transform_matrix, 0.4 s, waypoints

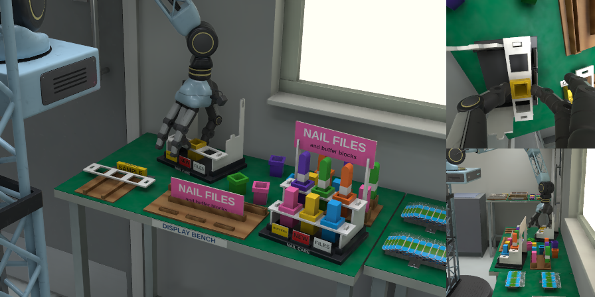R 678 3 861, -5 1 -100, -95 31 5, 36, tips 0 -30 176, 30 94 176, 0 29 178, -30 99 175. Camera -756 -957 1605, 78 48 -41, 53 -85 2
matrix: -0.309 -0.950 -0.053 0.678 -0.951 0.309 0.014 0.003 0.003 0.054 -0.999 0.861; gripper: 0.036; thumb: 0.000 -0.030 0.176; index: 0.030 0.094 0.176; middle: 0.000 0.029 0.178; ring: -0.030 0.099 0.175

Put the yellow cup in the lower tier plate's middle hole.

matrix: -0.309 -0.950 -0.053 0.678 -0.951 0.309 0.014 0.003 0.003 0.055 -0.999 0.860; gripper: 0.042; thumb: 0.000 -0.034 0.176; middle: 0.000 0.033 0.178
